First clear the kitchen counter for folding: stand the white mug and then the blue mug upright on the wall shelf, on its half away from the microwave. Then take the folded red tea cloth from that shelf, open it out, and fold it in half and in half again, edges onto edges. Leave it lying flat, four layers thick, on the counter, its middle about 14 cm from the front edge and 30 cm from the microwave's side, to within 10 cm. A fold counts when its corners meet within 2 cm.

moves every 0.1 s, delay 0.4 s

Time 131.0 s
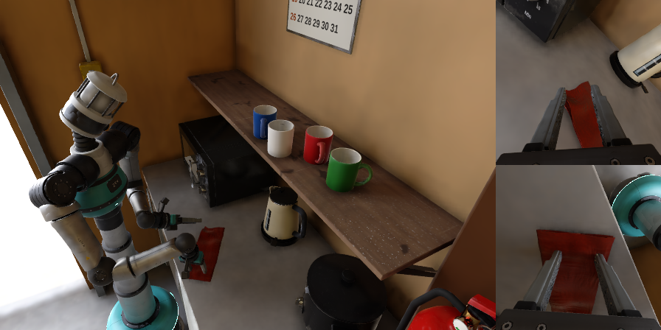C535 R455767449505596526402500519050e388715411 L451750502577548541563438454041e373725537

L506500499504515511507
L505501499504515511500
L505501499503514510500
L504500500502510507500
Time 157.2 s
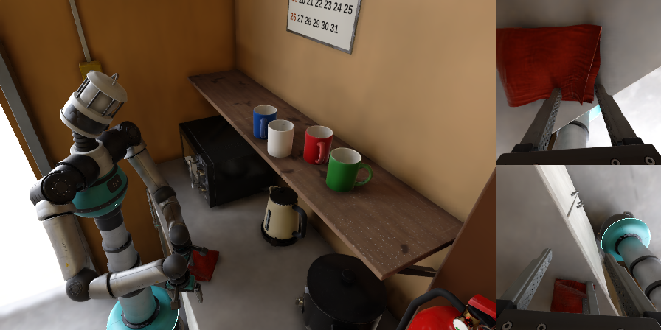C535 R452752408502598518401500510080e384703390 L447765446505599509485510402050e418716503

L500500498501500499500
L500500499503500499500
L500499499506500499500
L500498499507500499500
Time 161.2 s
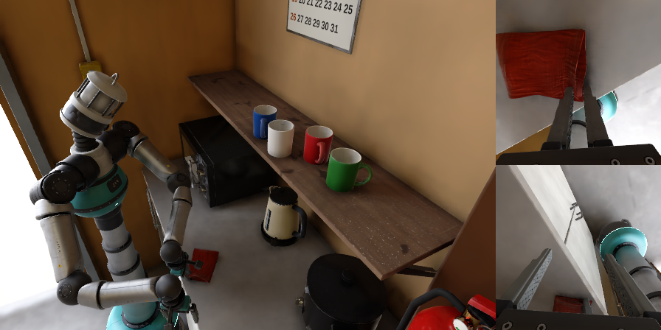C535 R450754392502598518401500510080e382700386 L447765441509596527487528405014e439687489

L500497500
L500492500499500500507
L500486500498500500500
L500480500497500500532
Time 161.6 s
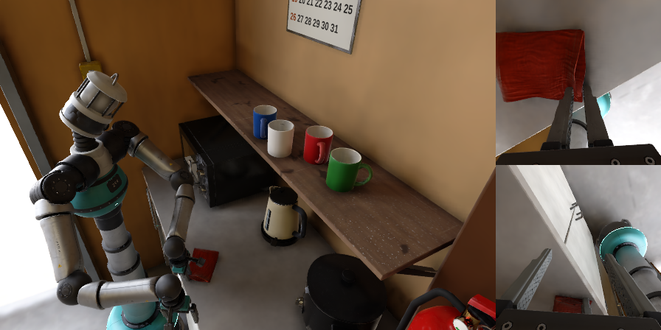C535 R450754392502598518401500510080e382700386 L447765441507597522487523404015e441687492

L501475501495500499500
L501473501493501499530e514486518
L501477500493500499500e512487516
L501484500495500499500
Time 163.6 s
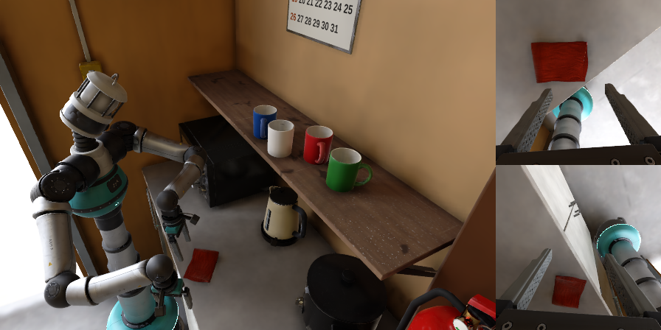C535 R447734393502598517401500510080e380691378 L446729445514599498485500401080e453672511

hold
hold
hold
hold
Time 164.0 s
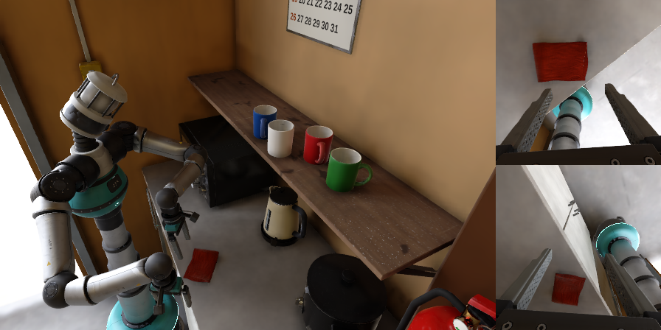C535 R447732393502598517401500510080e380689377 L446728445513599498485500401080e454671512

hold
hold
hold
hold
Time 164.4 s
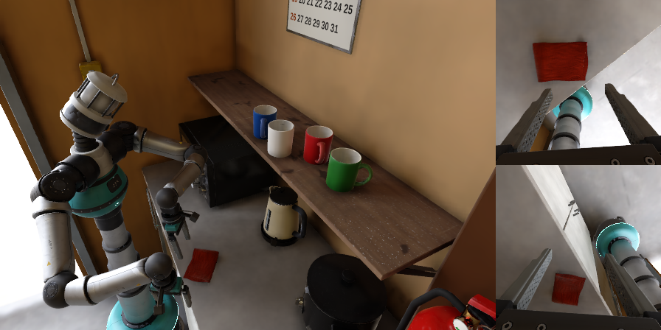C535 R447732393502598517401500510080e380689377 L446728445513599498485500401080e454671512

hold
hold
hold
hold
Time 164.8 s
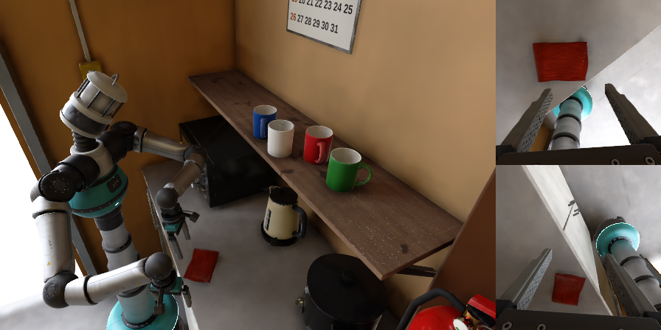C535 R447732393502598517401500510080e380689377 L446728445513599498485500401080e454671512

done
